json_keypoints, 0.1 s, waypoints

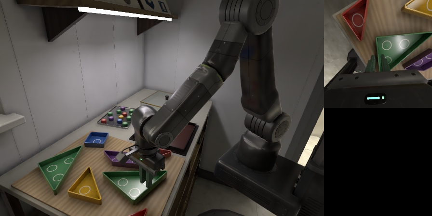R 256 432 75, 0 0 -100, 100 8 0, 16. Base. Camera -76 727 548, 63 -66 -42, -71 -71 6
{"arm": {"points": [256.2, 432.4, 195.4, 237.8, 430.6, 75.5, 273.9, 433.6, 75.4]}, "base": [0.0, 0.0, 0.000]}

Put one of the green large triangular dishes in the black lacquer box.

{"arm": {"points": [255.3, 430.5, 184.0, 236.8, 428.6, 64.1, 272.9, 431.6, 63.9]}, "base": [-0.2, -0.2, 0.000]}
